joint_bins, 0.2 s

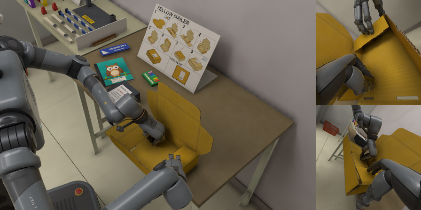R joints -1 65 3 107 108 -68 -65, 494 -334 887, 18 20 -96, 30 92 25, 87, tips 16 -5 124, 28 98 125, 6 99 125, -17 99 122. L joints 52 19 -70 97 26 -67 38, 518 -139 838, 11 10 -99, -68 74 0, 0, tips 14 -28 123, 23 -44 123, 6 -43 122, -14 -43 56. Torso joints 627. Base. Camera 231 -826 1833, 28 64 -72, 92 -40 0

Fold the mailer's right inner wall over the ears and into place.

141 124 122 115 135 113 116 193 128 134 127 127 121 127 128 122 128 129 121 127 128 128 128 128 128 128 128 1 128 128 128 128 128 128 128 128 128 128 128 128 128 128 128 128
